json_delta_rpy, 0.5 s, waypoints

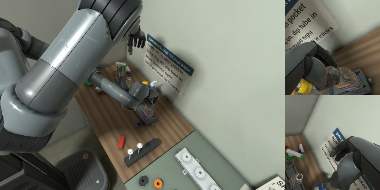R 590 122 425, 1 1 -100, 85 52 1, 58, tips 17 10 124, 27 84 124, 6 84 125, -16 84 121. L 586 -85 177, 1 4 -100, -98 -21 -2, 19, tips 17 -30 123, 25 -64 124, 6 -67 125, -14 -61 121. Base. Camera 172 -465 907, 43 48 -77, 81 -58 9

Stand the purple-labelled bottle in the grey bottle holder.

{"right": {"position": {"x": -0.1, "y": 0.1, "z": 0.0}, "thumb": {"thumb_x": 0.1, "thumb_y": -0.2, "thumb_z": 0.0}, "index": {"index_x": -0.2, "index_y": 0.2, "index_z": 0.0}, "middle": {"middle_x": 0.0, "middle_y": 0.2, "middle_z": 0.0}, "ring": {"ring_x": 0.0, "ring_y": -0.6, "ring_z": 0.0}}, "left": {"position": {"x": 0.0, "y": 0.2, "z": -9.0}, "rotation": {"roll": -0.1, "pitch": 0.0, "yaw": 0.0}, "grip": 0.23, "thumb": {"thumb_x": 0.3, "thumb_y": 2.2, "thumb_z": 0.3}, "index": {"index_x": 0.1, "index_y": -2.2, "index_z": 0.2}, "middle": {"middle_x": 0.0, "middle_y": -1.5, "middle_z": 0.0}, "ring": {"ring_x": 0.0, "ring_y": -2.6, "ring_z": 0.0}}}
